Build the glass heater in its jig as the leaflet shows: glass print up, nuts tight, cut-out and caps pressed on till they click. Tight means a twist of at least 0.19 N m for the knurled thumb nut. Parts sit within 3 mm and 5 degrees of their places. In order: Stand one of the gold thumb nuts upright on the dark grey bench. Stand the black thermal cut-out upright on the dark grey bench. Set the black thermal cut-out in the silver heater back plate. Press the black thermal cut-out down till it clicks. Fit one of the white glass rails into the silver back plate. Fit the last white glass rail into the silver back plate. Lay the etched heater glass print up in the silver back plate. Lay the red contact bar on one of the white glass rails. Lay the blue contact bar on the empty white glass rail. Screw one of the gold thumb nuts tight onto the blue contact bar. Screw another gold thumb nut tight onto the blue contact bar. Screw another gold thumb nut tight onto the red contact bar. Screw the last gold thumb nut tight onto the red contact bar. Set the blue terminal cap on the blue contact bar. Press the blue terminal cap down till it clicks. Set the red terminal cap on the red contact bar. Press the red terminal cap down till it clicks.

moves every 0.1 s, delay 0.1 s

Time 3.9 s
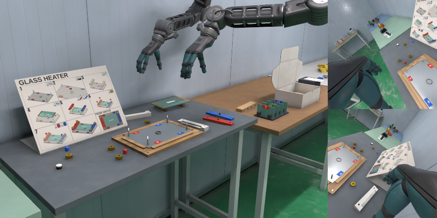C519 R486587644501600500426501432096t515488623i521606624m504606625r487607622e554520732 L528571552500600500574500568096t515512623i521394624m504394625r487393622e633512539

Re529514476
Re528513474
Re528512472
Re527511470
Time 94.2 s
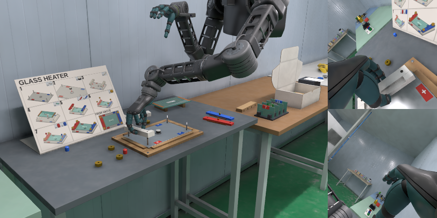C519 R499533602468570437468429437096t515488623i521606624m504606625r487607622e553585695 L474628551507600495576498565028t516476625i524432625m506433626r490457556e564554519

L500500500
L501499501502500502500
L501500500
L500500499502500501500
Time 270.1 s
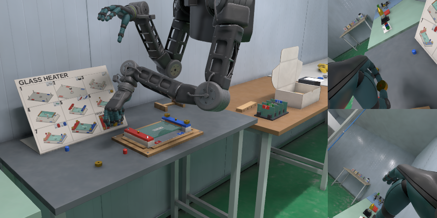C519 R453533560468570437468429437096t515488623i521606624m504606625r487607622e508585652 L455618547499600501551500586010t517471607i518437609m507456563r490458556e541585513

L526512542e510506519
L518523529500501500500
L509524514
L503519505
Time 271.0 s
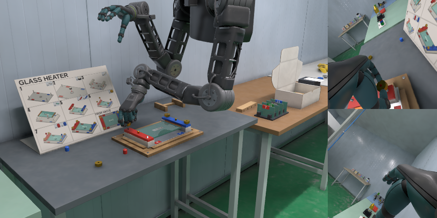C519 R453533560468570437468429437096t515488623i521606624m504606625r487607622e507585652 L463628560500600501552500585010t517471607i518437609m507455563r490457556e545587520

L500504500500501500500
L500508499
L501511499
L501510499
L500506500
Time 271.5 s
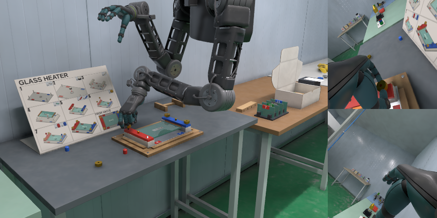C519 R453533560468571437468429437096t515488623i521606624m504606625r487607622e507585652 L463630559500600501553500585010t517471607i518437609m507455563r490457556e546587519

hold
hold
hold
L500501499500506500500t500492497i502511495r500500501
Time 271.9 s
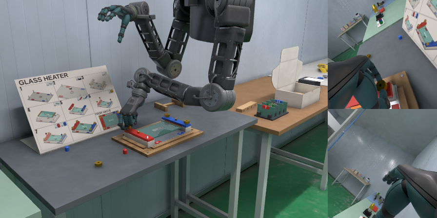C519 R453533560468571437468429437096t515488623i521606624m504606625r487607622e508585652 L463631559500600501553500585010t517471606i518437608m507455563r490457556e546587520

L500500499500515500500t501488495i503514493
L499500499500532500500t501487494i503515492e503492461
L498501499500549500500t501488494
L498500499500558500500t501489495i502514493r500500499
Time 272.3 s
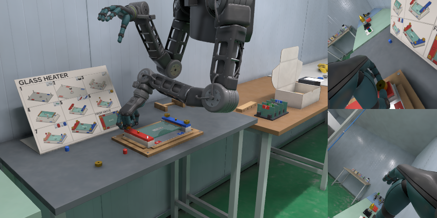C519 R453533560468571437468429437096t515488623i521606624m504606625r487607622e507586652 L463631559499600500576500564009t517471606i518438608m507455563r490457557e547586512

L498500499500560499500e495470436
L498500500501560499500
L498500500501560499500
L498500500501557500500t500490495i502513494e473459456
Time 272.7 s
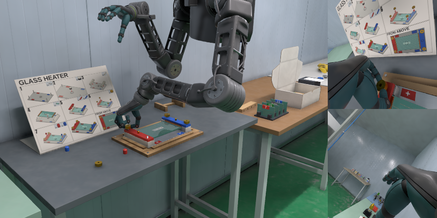C519 R453533560468570437468429437096t515488623i521606624m504606625r487607622e507585652 L462631559500600500599499486009t518471606i518438608m507455563r490457556e545575487

L499500500501554500500i502512494
L499500500502549500500
L499500500501544499500
L499500500501541499500
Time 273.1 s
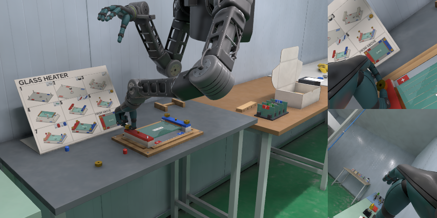C519 R453533560468570437468429437096t515488623i521606624m504606625r487607622e507586652 L462631560500600500564500423009t518470606i518437608m507455563r490457556e533559473

L499500501501540499500
L499500501501540500500e468485508
L499500501500541500500
L500500501500546499500
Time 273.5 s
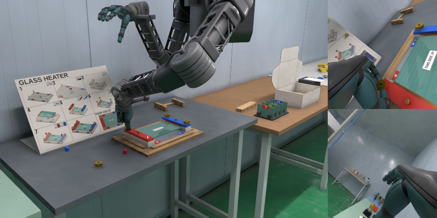C519 R453533560468570437468429437096t515488623i521606624m504606625r487607622e507586652 L462632560500600500514500401009t518470606i518437608m507455563r490457556e519550473

L500500501500553499500
L500500501500559499500
L501499501500561500500e461497541
L501499500500561500500
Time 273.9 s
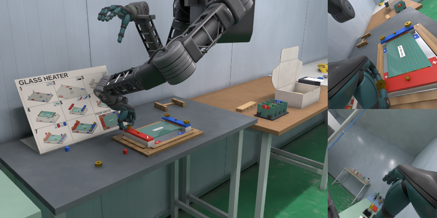C519 R453533560468571437468429437096t515488623i521606624m504606625r487607622e507586652 L462632561500600500443500418009t518470606i518437608m507455563r490457556e507550483

L501500500500561499500
L501500500499560499500e470491543
L501499499499560500500
L501499499500560500500e479487533
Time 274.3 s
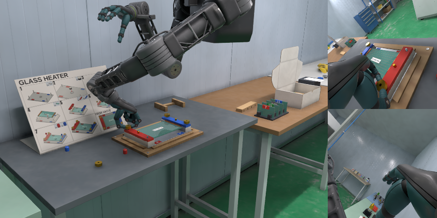C519 R453533560468571437468429437096t515488623i521606624m504606625r487607622e508585652 L463632561500600500401500489009t517470606i518437608m507455563r490457556e493548500

L501499499500559500500e481483528
L501499499499543500500
L500499499499520500500
hold
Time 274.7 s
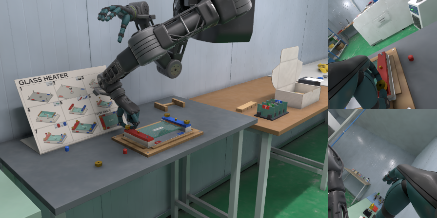C519 R453533560468571437468429437096t515488623i521606624m504606625r487607622e508585652 L463632561500600499417500556009t517470606i518437608m507455563r490457556e486542512

L500499499500500500500
Lt500492496i502511495
L500500499500495500500t500496498i501505498
L500500499500489500500t500501500i500499500
L499500500500473500500t500503500i500498500
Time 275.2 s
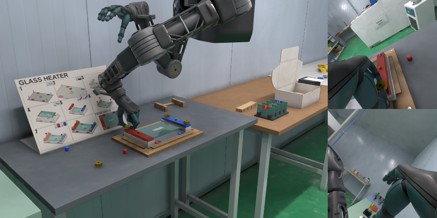C519 R453533560468571437468429437096t515488623i521606624m504606625r487607622e508585652 L463632561500600499416500555009t517470607i518437608m507455563r490457556e486542512

L499500500500455500500t500504501i499497500e510508481
L499500500501444500500t500503500
L498500500500441501500
L499501500500440500500t500499499e524508460
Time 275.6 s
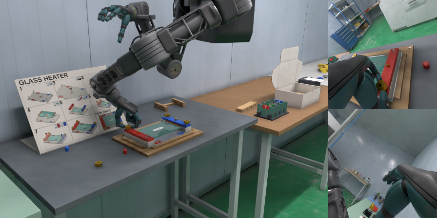C519 R453533560468571437468429437096t515488623i521606624m504606625r487607622e507585652 L463631561500600499400500493015t516474607i517433609m507455563r490457556e492546501

L499500500500440500500
L498500500501440500500m500501502r500501502
L499500499501441501500t501500500i500500499m500501505r500501505e536503457
L500500499500443501500m500501505r500501505
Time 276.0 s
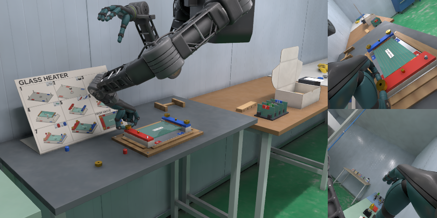C519 R453533560468570437468429437096t515488623i521606624m504606625r487607622e507586652 L462632561501600499431500428014t516473606i517433609m507456563r490457556e501548489

L500500499500445501500m500500505r500501505
L500500500501449500500
L501500500501453500500e530503480
L501500500501457501500m500500502e538518489
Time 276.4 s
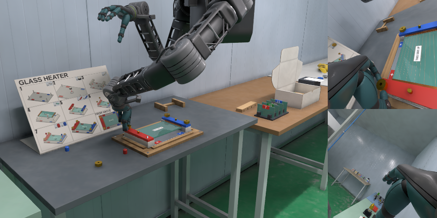C519 R453533560468570437468429437096t515488623i521606624m504606625r487607622e507586652 L462632560501600499502499400014t517474606i517433608m507456570r490459562e514548475

L501500500500458501500m500500502r500500502e546531497
L501501499500458500500m500500503
L500500499500458500500r500501502
L500500499499455501500m500500502r500501502
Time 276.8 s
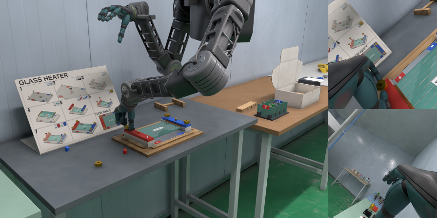C519 R453533560468571437468429437096t515488623i521606624m504606625r487607622e507586652 L462632560501600501564500423014t517474606i517433608m507456573r490459564e533560473

L501501500499450501500
L502501501499445501500r500500501
L501500500499442501500
L501500500499440500500
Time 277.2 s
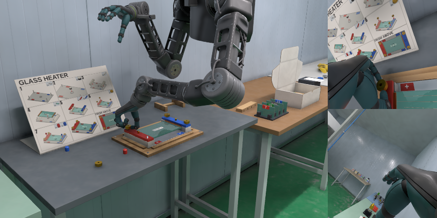C519 R453533560468571437468429437096t515488623i521606624m504606625r487607622e507586652 L462632559501600501596500473014t517474606i517433608m507456574r490460566e544571482

L502500501499439500500
L502500502499439500500t500499500e502527569
L502500502499440500500e491518567
L501500502499453500500e486510551
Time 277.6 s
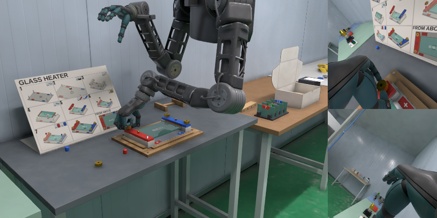C519 R453533560468571437468429437096t515488623i521606624m504606625r487607622e507586652 L463632559499600502578499563014t517474607i517433608m507456574r490460566e549586513

L501500502499475500500
L500500501499492499500
L501500500499499499500
hold
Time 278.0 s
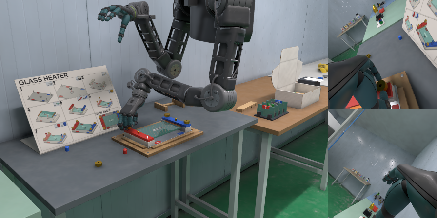C519 R453533560468571437468429437096t515488623i521606624m504606625r487607622e507586652 L463632559499600501553500585014t517474607i517433608m507456574r490460566e547587520

L500500500499504499500i500505500
L500498500499509499500
L499498499500522499500i501505500
L499499499500541499500t501493497i501505497m500500499r500500499e504489452
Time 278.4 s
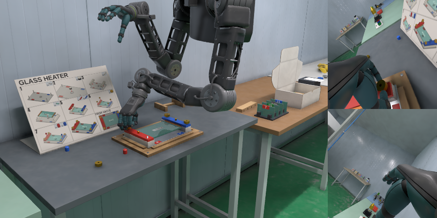C519 R453533560468570437468429437096t515488623i521606624m504606625r487607622e507586652 L463631559500600499560500580012t517473607i518436608m507456574r490460566e547587516

L499500499500554499500t502483493i503513492m500500497r500500497
L498500499501559500500t502475488i504520487
L498499501502560500500t502477489m500500497r500500497e493468436
L498499501501560500500t502476488i504521487m500500497r500500497
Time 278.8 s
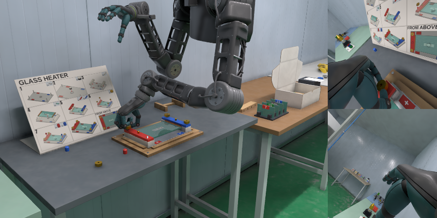C519 R453533560468570437468429437096t515488623i521606624m504606625r487607622e507586652 L463631559501600499596500528010t518471606i518437607m507456571r490460564e548581497

L498500501501559500500t502477488i504521487m500500497r500500497
L499500501501555499500t502479489i504519488m500500497r500500497
L499500501501551499500t502480490i504518489m500500497r500499497e463459470
L499500501501546500500t501482491i504518490m500500497
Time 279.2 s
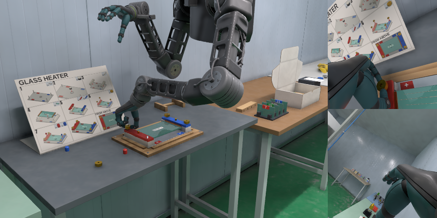C519 R453533560468570437468429437096t515488623i521606624m504606625r487607622e507586652 L462631559500600499586500449009t518470607i518436608m507456568r490460560e539566477

L499500501501542500500i503517490m500500497r500499498
L500500501501540499500t501483492i503516491r500499498
L500499501500541499500t501484492m500499498
L500499501500541500500r500499499
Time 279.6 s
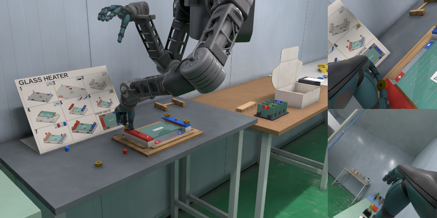C519 R453533560468570437468429437096t515488623i521606624m504606625r487607622e508585652 L462631560499600500540500409009t518470607i517436608m507456564r490459557e524553472

L500500501500544500500i503515491m500499499r499499499
L500500501500551499500t501485492
L501500501500557499500t501485493
L501499501501560500500e460497538
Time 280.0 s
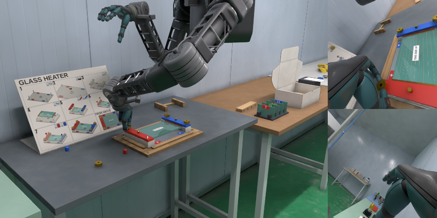C519 R453533560468571437468429437096t515488623i521606624m504606625r487607622e508585652 L462631560499600500479499402009t518470607i517436608m507455563r489457556e513551478

L502499501500560500500
L502499501500560500500
L502499500500560500500e468493542
L502499500500560500500
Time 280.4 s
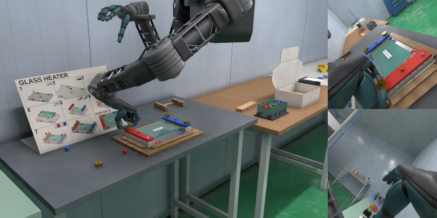C519 R453533560468571437468429437096t515488623i521606624m504606625r487607622e508585652 L463631561499600501413500451009t518470607i517436608m507455563r489457556e498549494

L502499499500560500500e477488535
L501499499500560500500e479483530
L501499498499551500500
L500499498499529500500
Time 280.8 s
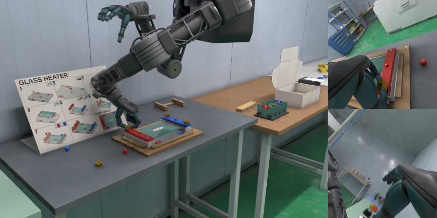C519 R453533560468571437468429437096t515488623i521606624m504606625r487607622e508585652 L463631561500600501406500533009t518470607i517436608m507455563r489457556e488544508

L500499499500510500500
L500499499500501500500
Lt501486493
L499499499500497500500t500491496i502509495
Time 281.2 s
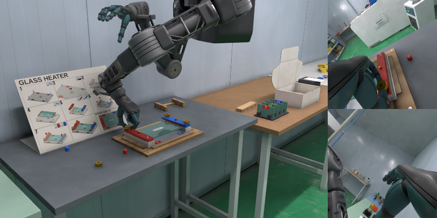C519 R453533560468571437468429437096t515488623i521606624m504606625r487607622e507586652 L464631561500600501418500557009t518470607i517436608m507455563r489457556e486543511

L499499499500492500500t500499499i500502499
L499499499500481500500t500502500i500498500
L499499500500462500500t500503501i499497500e508506485
L499500500500447500500
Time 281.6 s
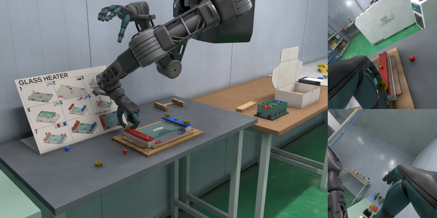C519 R453533560468571437468429437096t515488623i521606624m504606625r487607622e507586652 L463631561500600500409500540012t517472607i517434609m507455563r489457556e488544508

L499500500500441500500t501501500i500499500
L499501500500440500500i500499500m500500501r500500501e523509462
L499500500500440500500t500500499m500501505r500501504
L498500500500440501500i500500499m500502507r501501505
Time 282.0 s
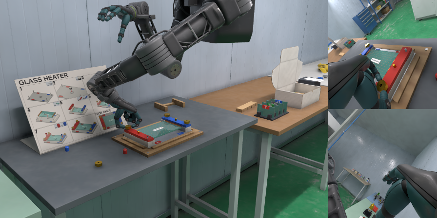C519 R453533560468571437468429437096t515488623i521606624m504606625r487607622e507586652 L463631561500600500404500470014t517473607i517433609m507455563r489457556e494547498

L499500499500440501500m500501507r501501505e535503457
L500500499501441500500m500500506r500501505
L499500499501444501500r500501505
L500501499501447501500
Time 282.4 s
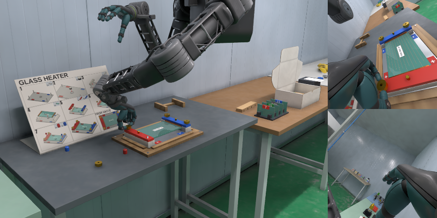C519 R453533560468570437468429437096t515488623i521606624m504606625r487607622e507585652 L462631560500600499458499409014t517473607i517433608m507457571r490459562e507549482

L501500501501452501500e531502478
L501500501501457500500m500500501e537515487
L501499501500459500500e540524495
L501500499500459500500
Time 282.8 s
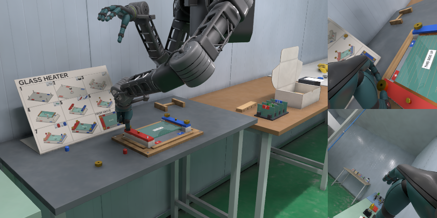C519 R453533560468570437468429437096t515488623i521606624m504606625r487607622e507585652 L462631560500600500526500403014t517473607i517433608m507456573r490459566e521551473

L501500499500459501500
L500501499500457501500
L501501500499451501500
L501501501499445501500
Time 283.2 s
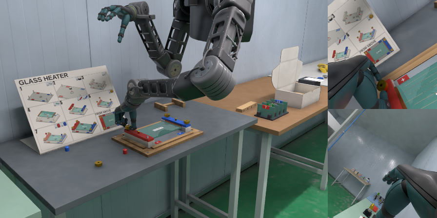C519 R453533560468571437468429437096t515488623i521606624m504606625r487607622e508585652 L462631559500600500580500440014t517473607i517433608m507456574r490459566e539565477

L501500501499442501500
L501500500499440500500
L501500500499439500500e512535562
L502500501499439500500
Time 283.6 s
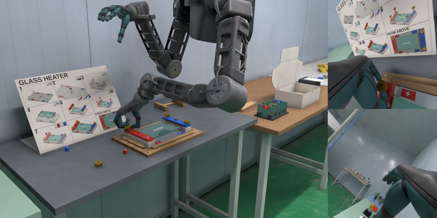C519 R453533560468571437468429437096t515488623i521606624m504606625r487607622e508585652 L462631559500600500600500507014t517474607i517433608m507456574r490459566e548577491

L501500502499440500500
L502500502499446500500e492515565
L501500503498466500500t501499499
L501499501498486499500
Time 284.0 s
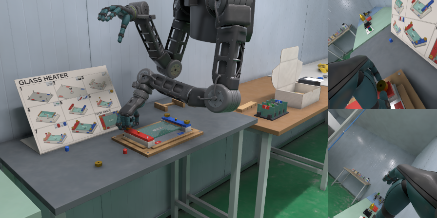C519 R453533560468571437468429437096t515488623i521606624m504606625r487607622e507585652 L463631559500600501563499578014t517474607i517433608m507456574r490459566e549587517

hold
hold
L499500501500507500500i501505500
L499500501500515500500
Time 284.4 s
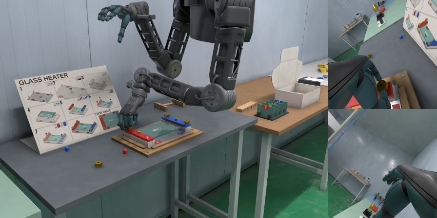C519 R453533560468571437468429437096t515488623i521606624m504606625r487607622e507586652 L463631559501600499553500585014t517473606i517433608m507456574r490459566e547587522

L499501499500532500500i501505500
L499501499501549500500t500491497i501507496m500500499r500500499e505486442
L499500499501558499500t502482493i503515491m500500497r500500497
L499500499501560499500t502475488i504520486e495471433
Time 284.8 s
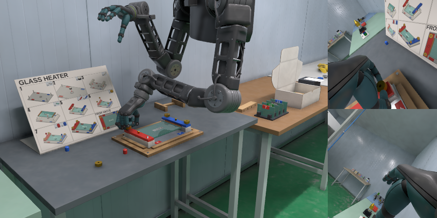C519 R453533560468571437468429437096t515488623i521606624m504606625r487607622e507585652 L463631559500600499583500556011t518473606i518437608m507456574r490459565e549585508

L499500500501560500500t502476488m500500497r500500497
L498500500501559500500t502475487i503521486m500500497r500500497
L498500500501557500500t502477488i503521487m500500497e472460454
L498500500501554500500t502478489i503520488m500500497r500500497
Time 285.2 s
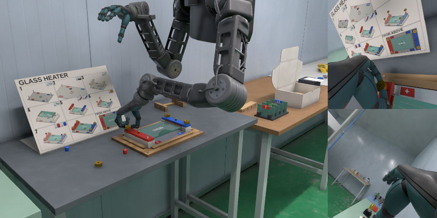C519 R453533560468570437468429437096t515488623i521606624m504606625r487607622e508585652 L463631560500600499597500476010t518471606i519436608m507456570r490459561e545572484

L498500500501549500500t503479489i503519488m500500497
L498500500501544500500t502480490i502518489m500500497r500499497
L498500500501542500500m500500497
L498500501501541499500t501481491i503517490m500500497r500499498
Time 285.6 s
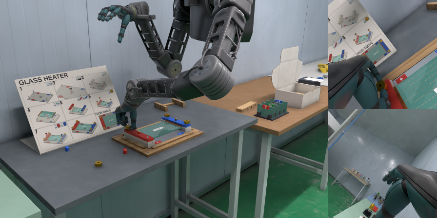C519 R453533560468570437468429437096t515488623i521606624m504606625r487607622e508585652 L463631560499600499558500419010t518471607i518436608m507456566r490459558e531557473

L499500501500541499500t502482491m500499498r500499499
L499500502500542500500r500499499
L499500502500548500500t503483491m500499499r500499499
L499500502500555499500t503483492i499516491e462498530
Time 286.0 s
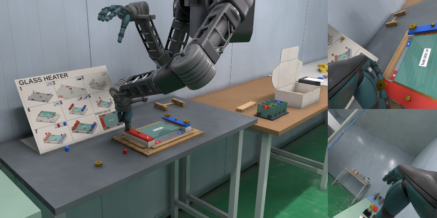C519 R453533560468571437468429437096t515488623i521606624m504606625r487607622e508585652 L462632560499600500504500400010t517471607i522436608m507456563r490458556e518551475

L500500502500560499500
L500500502500561499500
L500500502500561499500t501484492i503515491e462495544
L501500502500561499500
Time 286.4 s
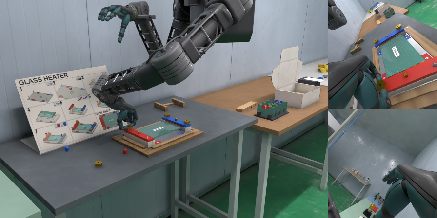C519 R453533560468571437468429437096t515488623i521606624m504606625r487607622e508585652 L463632560499600500431500427010t519471607i517436608m507455562r490457556e503551488

L501500501500561500500
L501499501500560500500e474488538
L501499500499560500500e475482534
L501500500499558499500
